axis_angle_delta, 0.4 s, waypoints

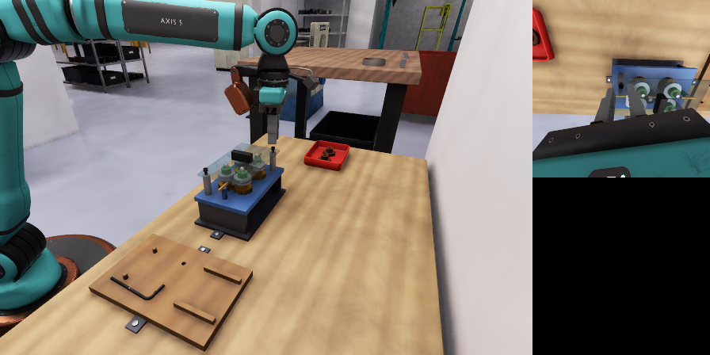R 758 294 166, 0 0 -100, 17 -99 0, 22. Camera 952 -309 412, -29 82 -49, 94 33 0

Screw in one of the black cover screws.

position: 0.0 0.0 -2.1; rotation: -0.10 0.11 0.99 0.5
